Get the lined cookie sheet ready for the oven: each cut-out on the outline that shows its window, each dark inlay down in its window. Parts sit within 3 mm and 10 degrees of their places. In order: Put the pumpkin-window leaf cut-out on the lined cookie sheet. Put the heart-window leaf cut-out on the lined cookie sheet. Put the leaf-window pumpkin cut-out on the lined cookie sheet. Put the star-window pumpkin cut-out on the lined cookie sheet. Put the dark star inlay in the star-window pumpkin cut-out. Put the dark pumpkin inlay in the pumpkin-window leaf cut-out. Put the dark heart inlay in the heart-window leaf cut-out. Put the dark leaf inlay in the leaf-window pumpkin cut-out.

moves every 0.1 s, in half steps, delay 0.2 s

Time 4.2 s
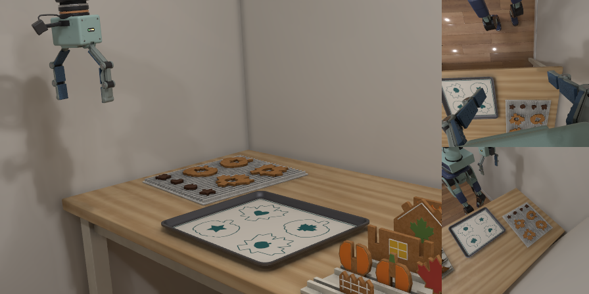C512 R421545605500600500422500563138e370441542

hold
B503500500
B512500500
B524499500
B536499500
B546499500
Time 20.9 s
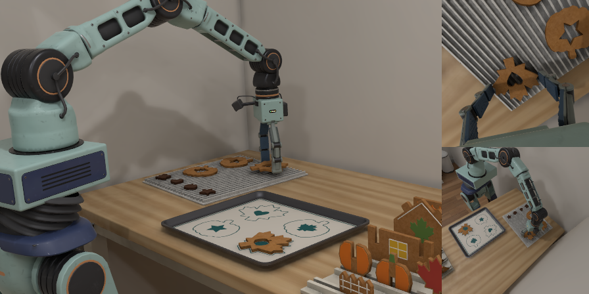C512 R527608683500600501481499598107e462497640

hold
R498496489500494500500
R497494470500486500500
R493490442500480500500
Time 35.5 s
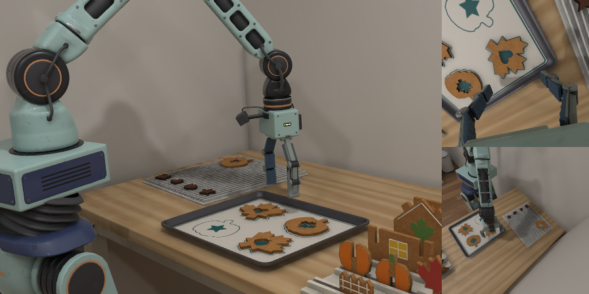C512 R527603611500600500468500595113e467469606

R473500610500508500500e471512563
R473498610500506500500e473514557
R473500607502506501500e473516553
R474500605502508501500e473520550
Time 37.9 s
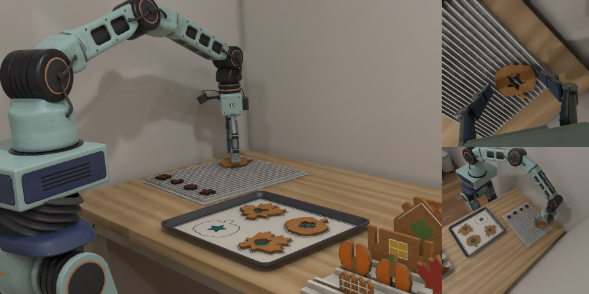C512 R502607713500600500493500600113e447504653

R500506500
R500504500
hold
R500502500498500499480
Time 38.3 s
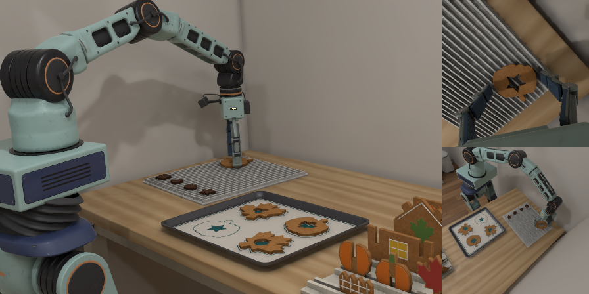C512 R503610713500600500491500600113e448506653

hold
hold
hold
hold
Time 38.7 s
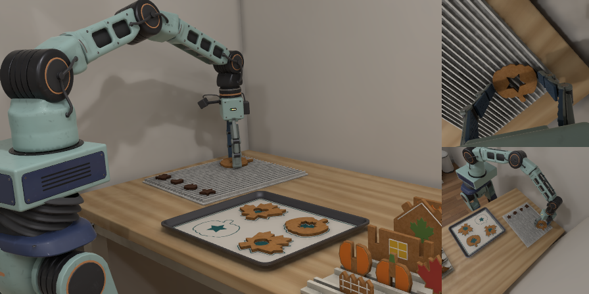C512 R503610713500600500491500600099e448507653

hold
hold
hold
hold
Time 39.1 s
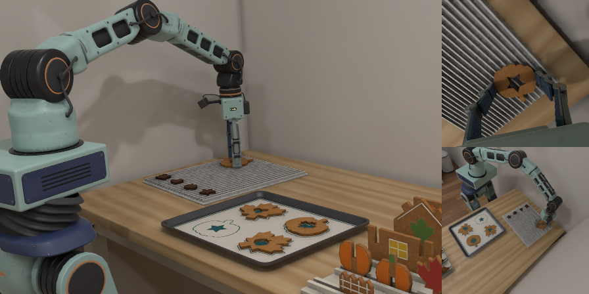C512 R503610713500600500491500600094e448507653

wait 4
R500498500
R500492500
R500478500
R500468500
R500478500
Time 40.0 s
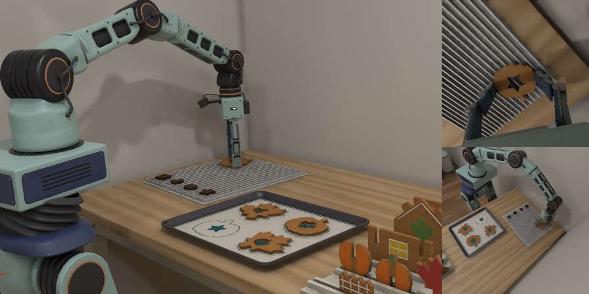C512 R503610713500600500491500600093e448507653

R500492500
hold
hold
R500496487500496500500
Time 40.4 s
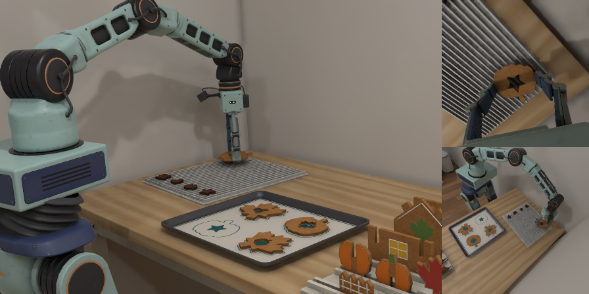C512 R503605713500600500491500600093e447504653

R497492470500492500500
R493488440502488501500
R489488414502484501500
R490490396500484500500
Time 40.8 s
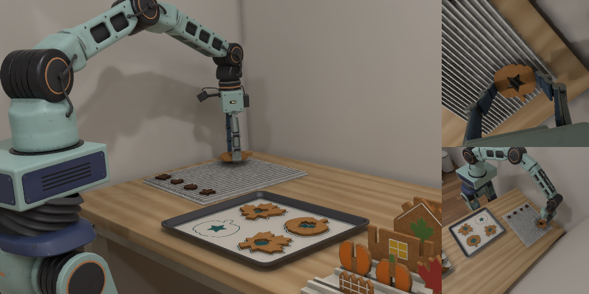C512 R502605710500600500488500599093e447500652

R489492394500484500500
R487494393497484500500
R487496390497484500500
R487498393499484502500
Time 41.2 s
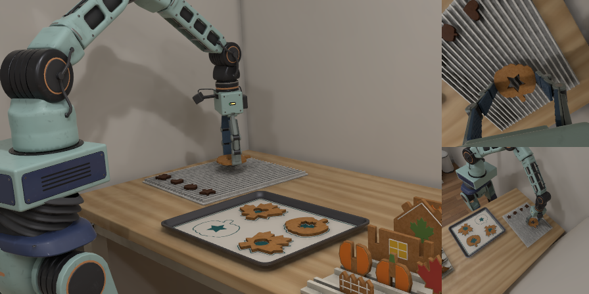C512 R500603690500600501476499597093e445482643

R488498392499484502500
R490498390497484500500
R488498392499482502500
R488500396499484502500
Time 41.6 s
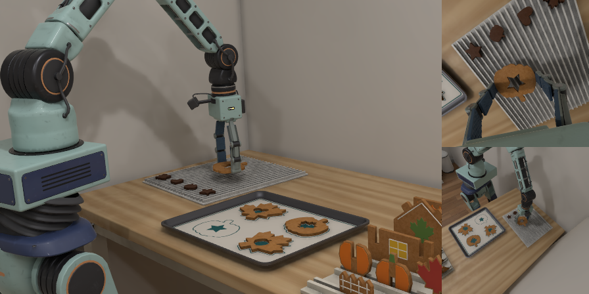C512 R498602670500600501466499594093e446469632

R490500393499484502500
R489500394499484502500
R488502392498484499500
R487504393498484499500
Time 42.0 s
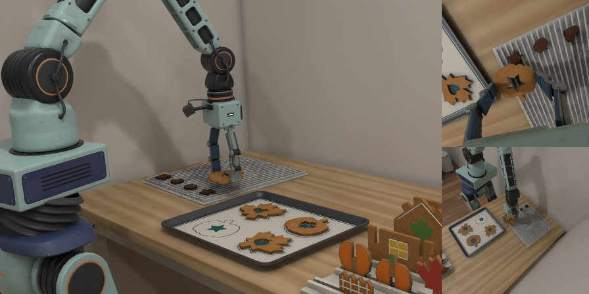C512 R495602646500600501455499589093e449461620

R488504396499484502500
R490504396499484502500
R488506392499484502500
R488508392500484500500
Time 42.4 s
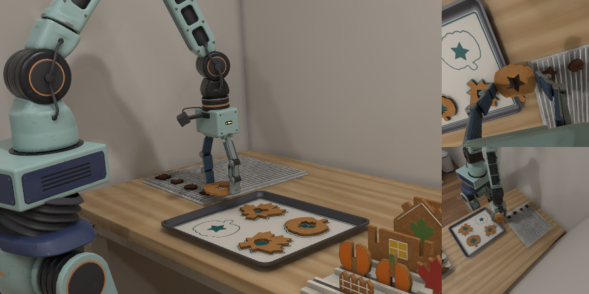C512 R492603620500600501442499582093e452456606

R489512394500484500500
R489514407499484502500
R490516423497484500500
R494518448498488499500
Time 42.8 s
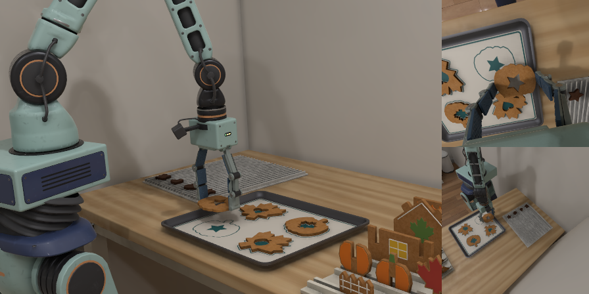C512 R490605597500600501433499574093e455454591

R497516470500490500500
R501510488
hold
hold
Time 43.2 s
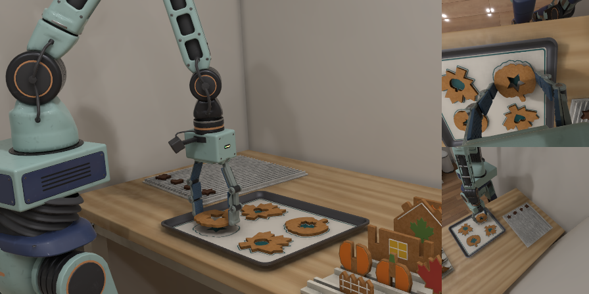C512 R488608585500600501426499568093e459456583

R500498500
hold
hold
R499508502
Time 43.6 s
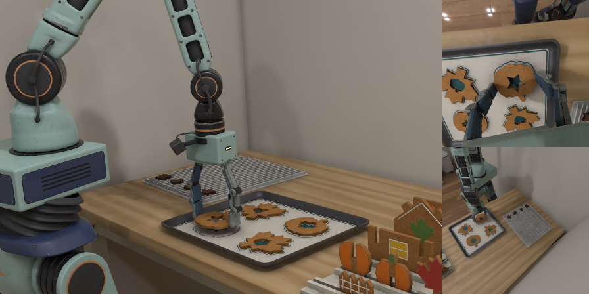C512 R488609584500600501425499566093e460456583

R499516502500502500500
R500518500
R500514500
R500508500
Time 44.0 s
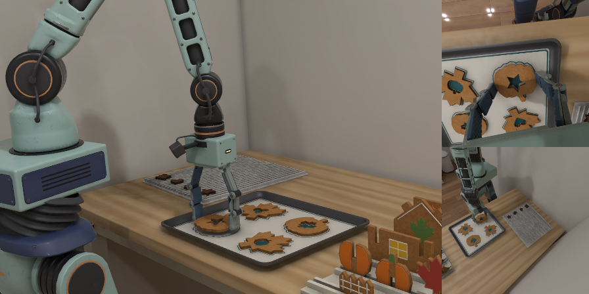C512 R488611584500600501426499567093e461457583

R500504500500500500512
hold
R500502500
hold
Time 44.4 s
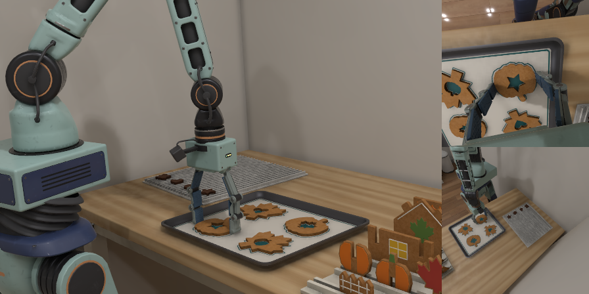C512 R488613584499600501426499567099e463459583

hold
hold
R500492500
R499484502
R499476502
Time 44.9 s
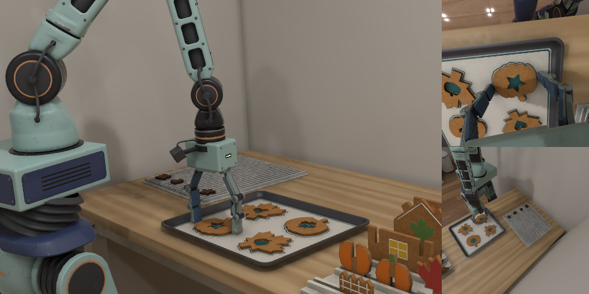C512 R488613584499600501426499567105e463459583

R499470504498500499460
R499472529498498499460
R497476558500496500460
R495482581499494502460
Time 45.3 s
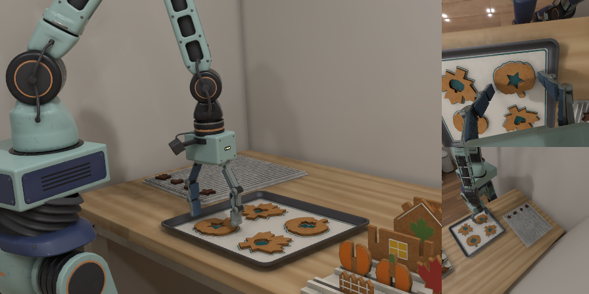C512 R488609585500600501426499567105e459455584

R494486592499494502500
R493492600500494500500e478500566
R493494600500492500500
R493496600500492500500
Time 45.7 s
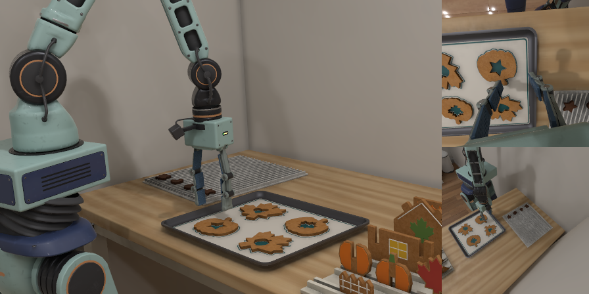C512 R487604601500600500423500564058e453453594

R492498598500492500500
R493500600501492498500
R493500600503492500500
R493502587502492501500
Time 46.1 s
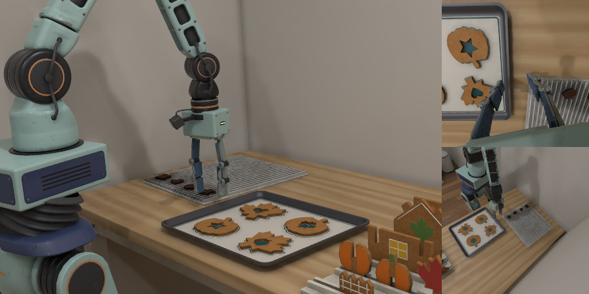C512 R486603619500600499420500561058e449455607

R496504576502492501500
R495508554
R497508530501496498500
R499504512
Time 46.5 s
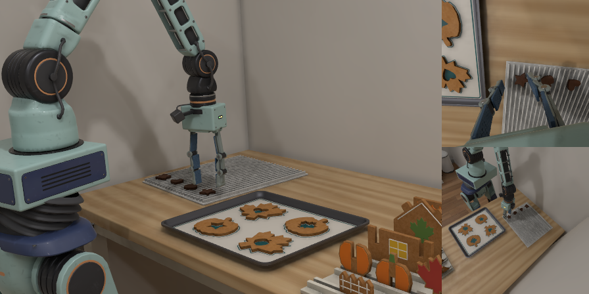C512 R484603641500600499416500555058e446458617

hold
R502500501
hold
R500502500
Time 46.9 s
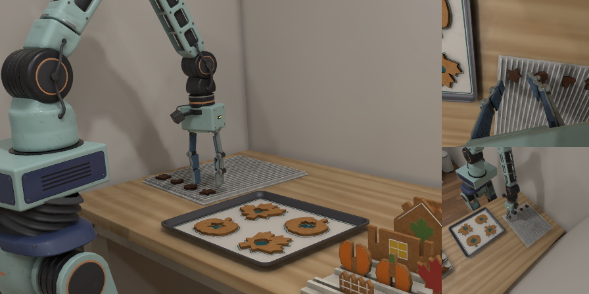C512 R484604646500600499415501553058e446459620

R500508497500504500500
R500516497502508501500
R500520497
R500518497
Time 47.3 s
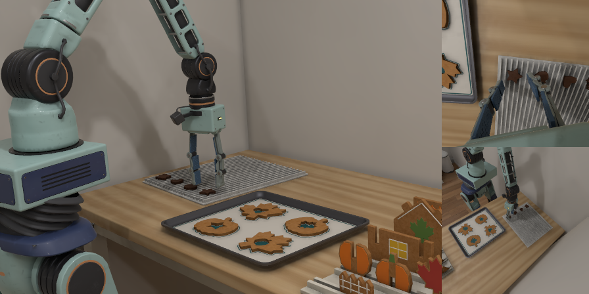C512 R484605646500600500416500554058e447460620

R500510500
R500504503
hold
hold
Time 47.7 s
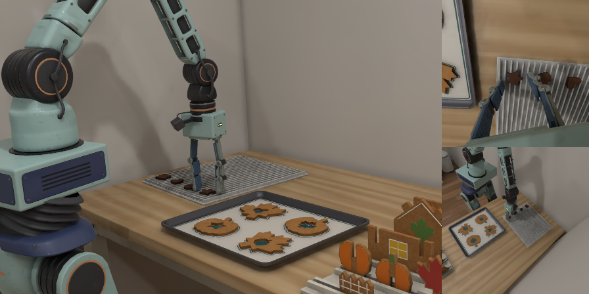C512 R484608645500600500417500556058e449462621

R500500500500500500483
hold
hold
hold
hold
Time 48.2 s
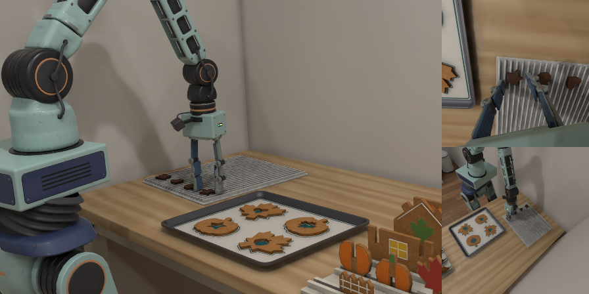C512 R484609645500600500417500556052e449462621

hold
hold
hold
hold
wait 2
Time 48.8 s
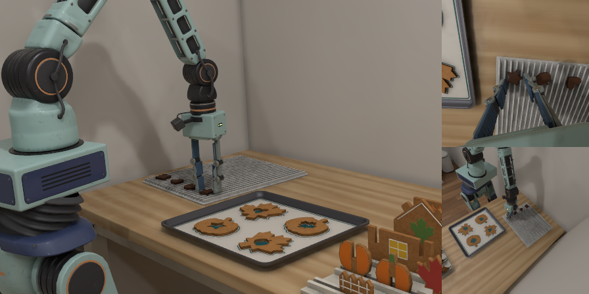C512 R484609645500600500417500556041e449462621

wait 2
R500498500
R500492500
R500478500
R500470500
R500478500
hold
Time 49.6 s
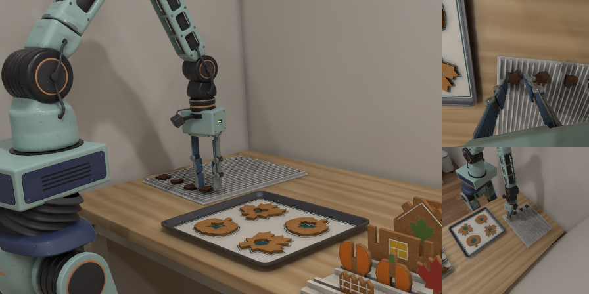C512 R484606645500600500417500556041e448461620

hold
hold
R502496487500502500500
R503492470
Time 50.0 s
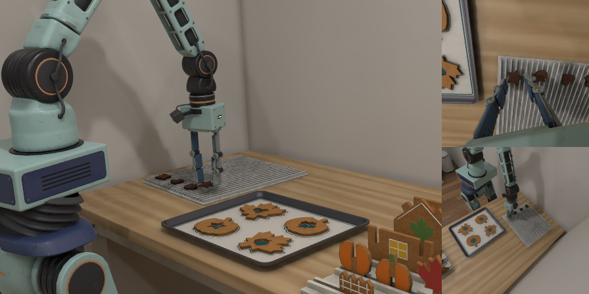C512 R484604645500600500417500556041e446459619

R505490439500504500500
R509492414500506500500
R511494398500506500500
R513498392500506500500
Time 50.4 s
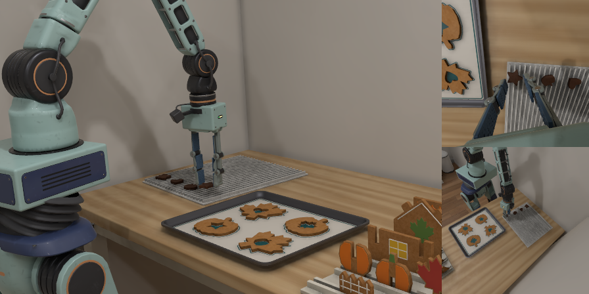C512 R485602636500600500419500558041e447457615

R512500394499506502500
R512502394497506500500
R510506393498506499500
R510510396500506500500
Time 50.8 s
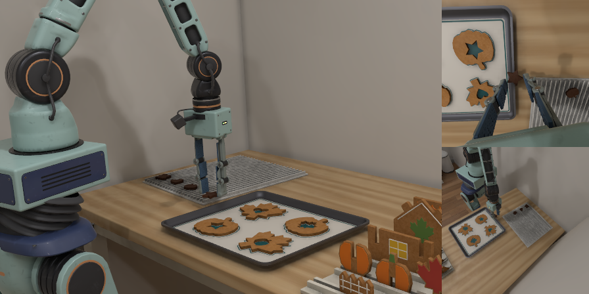C512 R487602613500600501422499562041e450453602

R509516407500506500500
R508520422498506499500
R504522448497504500500
R502518474
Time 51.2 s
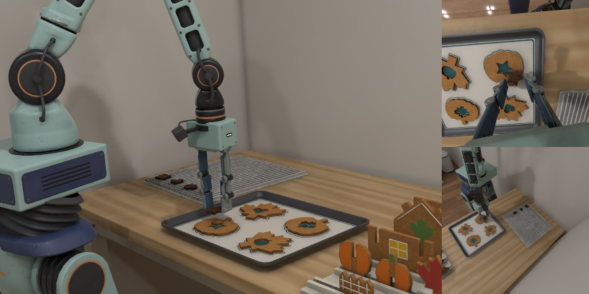C512 R489604594500600501424499565041e455453589

R502510491
R501504498500502500500
hold
hold
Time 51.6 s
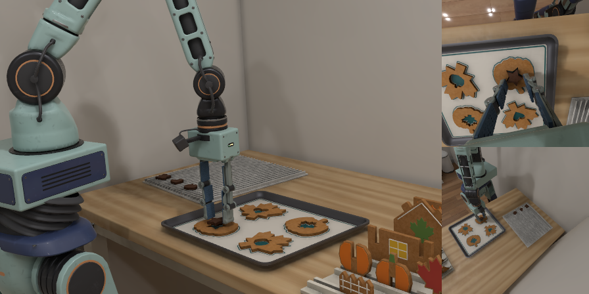C512 R490608586500600500425499566041e459456585

R499502502498498499500
R500506500
R500506500
R500506500
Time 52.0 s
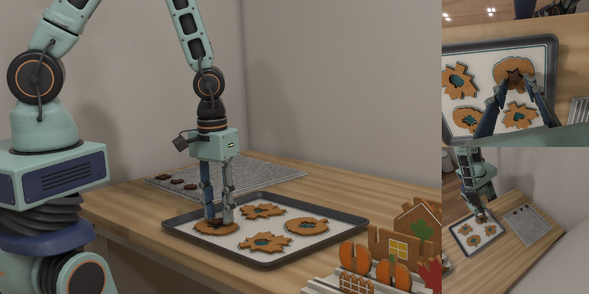C512 R490608586500600500425500566041e459456586

hold
R500502500500500500507
hold
hold
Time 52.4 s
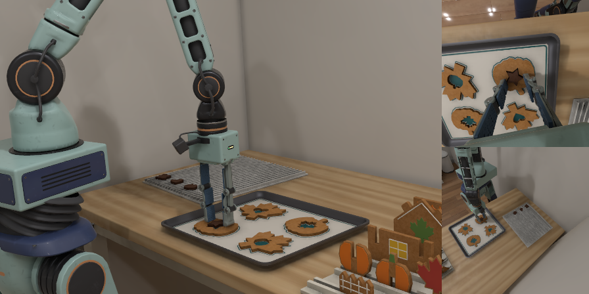C512 R490609586500600500425500566041e460457586

hold
hold
hold
R500490500
R498480506
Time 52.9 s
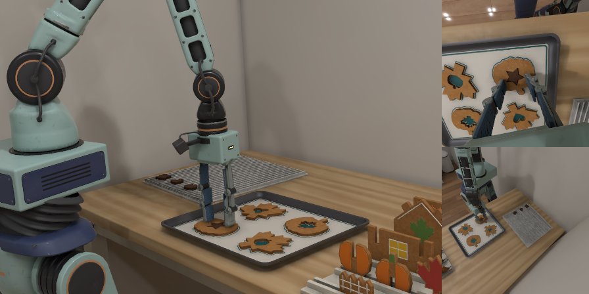C512 R490609586500600500425500566048e460457586

R493476530500496500500
R485480556500494500500
R480484580500490500500
R478488591502488501500
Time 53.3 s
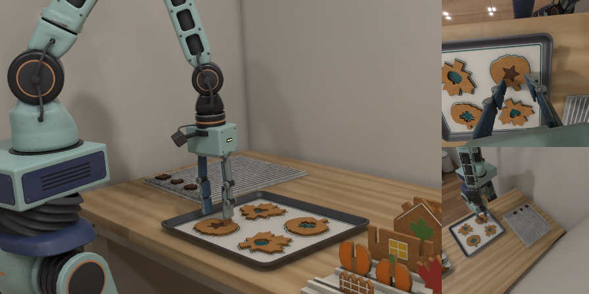C512 R489606589500600500425500566048e457454587

R476492599502486501500
R476494599500486500500
R474496598500486500500
R476496599502486501500
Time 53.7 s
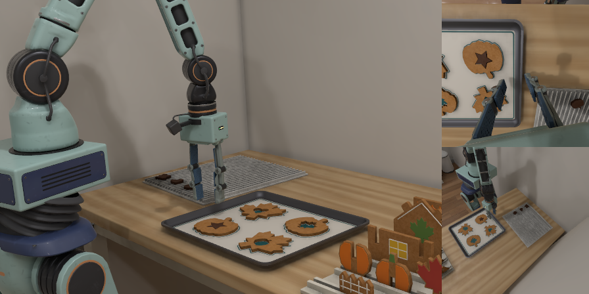C512 R485603608500600500419500559048e451453598

R477498598502486501500
R476500597502486501500
R473502600502486501500
R476502597500486500500
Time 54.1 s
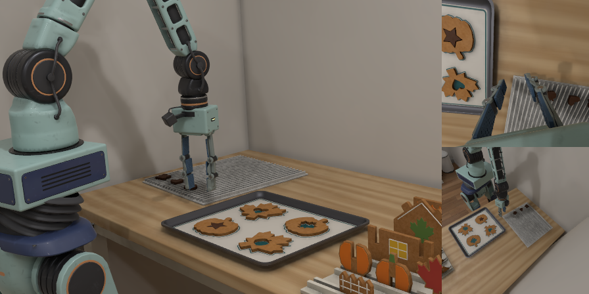C512 R480602629500600500413500550048e446454609

R477504588500486500500
R482506574503486500500
R487508550503488500500
R493508530502492501500
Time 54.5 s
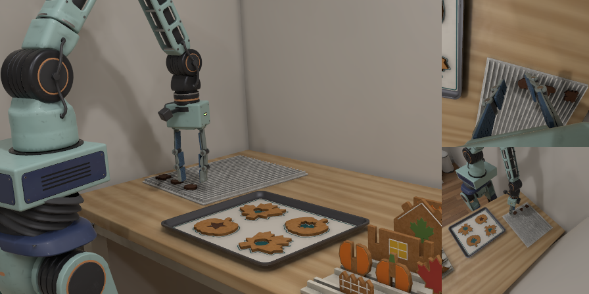C512 R474603652499600499408500539048e442457620

R496504512
hold
R501500498501500498500
R500500500
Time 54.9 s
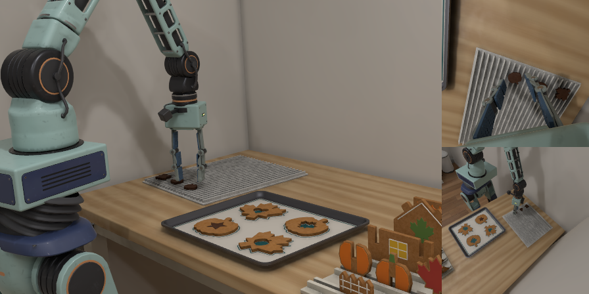C512 R472604658499600500406499535048e442460624

hold
R500500500
R501508498
R498516499
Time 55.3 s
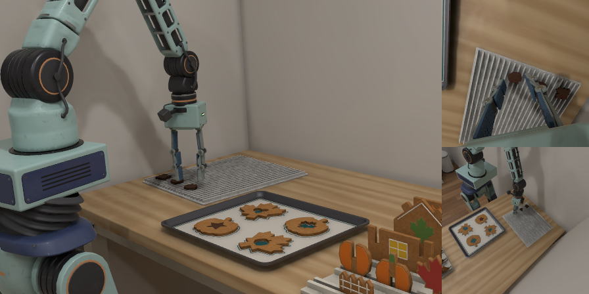C512 R472604658500600500406500535048e441459624

R498520499
R498518499
R500512500
R502506501
